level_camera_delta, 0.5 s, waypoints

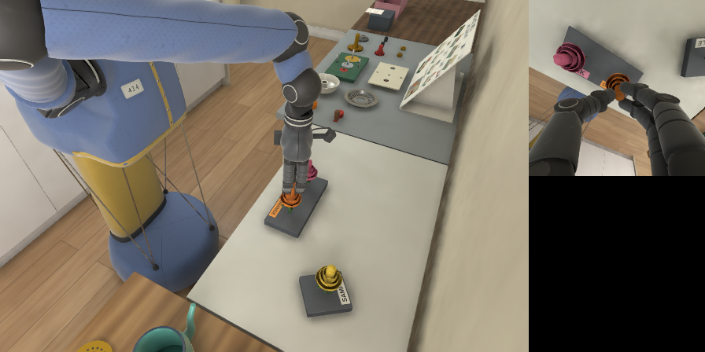R 72 611 596, -1 100 0, -1 0 -100, 5, tips 0 -13 176, 15 14 178, -15 14 178. Base. Camera 749, 0 70 71, 100 0 0

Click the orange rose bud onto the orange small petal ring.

R500509500500500500495t500509496i500494498m500492497 B500500500
